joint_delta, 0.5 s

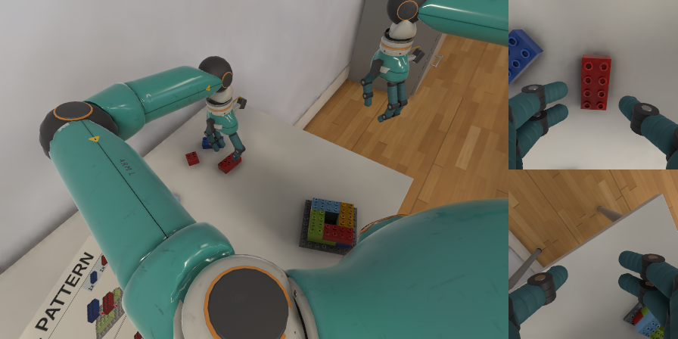R joints 98 58 -63 94 94 -98 -134, 517 -170 161, -7 -1 -100, -98 -21 7, 45, tips 0 -32 145, 12 31 147, -12 31 147. L joints 101 59 -86 86 -87 76 -96, 560 212 62, 0 2 -100, -82 -58 -1, 45, tips 0 32 145, 12 -31 146, -12 -31 147. Torso joints 421. Base. Camera 28 216 640, 61 -9 -79, -20 -98 -5

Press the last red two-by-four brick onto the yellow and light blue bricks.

Rt500500500i500499500m500500500 L473489493497472465509496t500497500i500503500m500503500
